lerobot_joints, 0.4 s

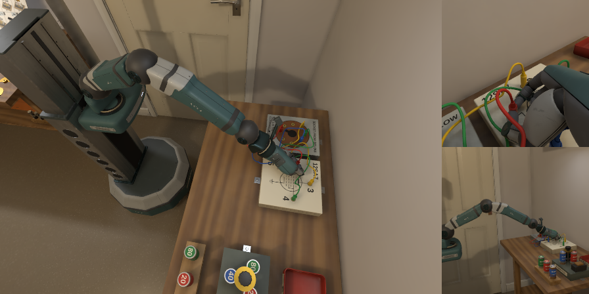R joints 15 54 67 6 60, 846 -175 848, 58 38 -72, 52 -86 -4, 0, tips 18 36 106, 19 57 110, 7 44 63. Torso joints 491. Base. Camera 675 -560 1556, -13 50 -85, 98 17 -5
{"j1.pos": 15.2, "j2.pos": 54.3, "j3.pos": 66.7, "j4.pos": 6.0, "j5.pos": 59.8, "grip.pos": 0, "thumb_x.pos": 18.4, "thumb_y.pos": 35.7, "thumb_z.pos": 106.3, "index_x.pos": 18.6, "index_y.pos": 57.3, "index_z.pos": 109.5, "middle_x.pos": 6.6, "middle_y.pos": 44.4, "middle_z.pos": 62.9, "t1.pos": 491.3, "forward.pos": 0.0, "left.pos": 0.0, "turn_left.pos": 0.0}

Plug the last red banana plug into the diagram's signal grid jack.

{"j1.pos": 14.9, "j2.pos": 56.1, "j3.pos": 65.3, "j4.pos": 6.2, "j5.pos": 60.1, "grip.pos": 0, "thumb_x.pos": 21.6, "thumb_y.pos": 60.1, "thumb_z.pos": 89.4, "index_x.pos": 24.5, "index_y.pos": 32.3, "index_z.pos": 89.3, "middle_x.pos": 6.6, "middle_y.pos": 44.0, "middle_z.pos": 63.1, "t1.pos": 490.9, "forward.pos": 0.1, "left.pos": 0.0, "turn_left.pos": 0.0}
